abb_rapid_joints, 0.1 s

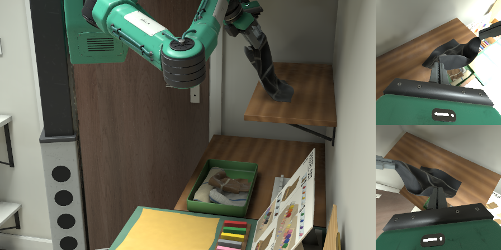R joints 60 62 -50 136 60 -81 46, 525 -229 1310, 60 23 -76, 35 -94 0, 2. L joints 41 -4 -26 111 37 -102 -14, 584 -61 1308, 36 -61 -70, -90 -43 -8, 2. Torso joints 881. Base. Camera 113 -1744 1629, 12 93 -35, 99 -13 -1
T_ROB_R: MoveAbsJ [60.1,61.9,-49.8,135.9,60.5,-80.9,45.9], vmax, fine, tool0;
T_ROB_R: g_MoveTo 2.3;
T_ROB_L: MoveAbsJ [41.4,-3.7,-26.0,110.9,37.2,-102.4,-14.3], vmax, fine, tool0;
T_ROB_L: g_MoveTo 2.0;
Set_torso [881.3];
Set_base [0.0,0.0,0.0];

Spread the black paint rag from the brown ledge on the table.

T_ROB_R: MoveAbsJ [60.1,61.8,-49.8,136.0,60.4,-80.9,46.1], vmax, fine, tool0;
T_ROB_R: g_MoveTo 3.1;
T_ROB_L: MoveAbsJ [41.4,-3.5,-25.9,111.2,37.2,-102.6,-14.0], vmax, fine, tool0;
T_ROB_L: g_MoveTo 3.1;
Set_base [0.0,0.1,0.0];
